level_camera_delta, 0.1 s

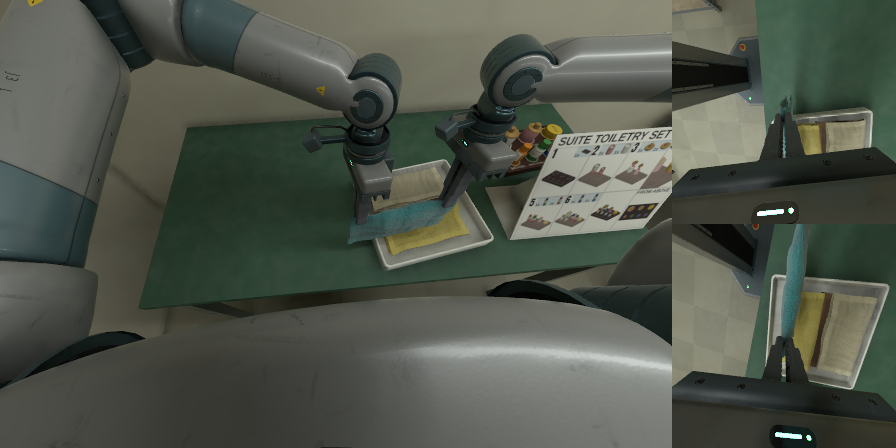R 251 448 287, 3 99 -16, -21 17 96, 7. L 53 448 244, 3 99 -17, -22 17 96, 5. Base. Head -7 63. Camera 650, 0 89 45, 100 0 0

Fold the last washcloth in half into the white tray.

R555502500499499499501 L556502498499498499499 B500500500
